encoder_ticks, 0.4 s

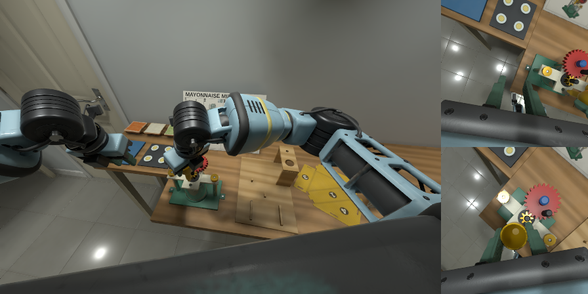R joints 92 12 -81 108 -110 88 55, 395 56 217, 26 22 -94, 63 -78 0, 39. L joints 92 55 -73 126 -103 93 61, 418 228 249, 33 -4 -94, -12 -99 0, 32. Torso joints 513. Base. Head -8 44. Camera 99 -11 582, 71 -10 -69, -14 -99 0
3098,2187,1129,3279,800,3049,2675,39,3094,2676,1222,3482,871,3104,2746,32,513,0,0,2048,1956,2549

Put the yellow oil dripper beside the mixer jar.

3077,2192,1111,3286,775,3033,2678,28,3094,2676,1222,3482,871,3104,2746,32,513,0,0,2048,1957,2548
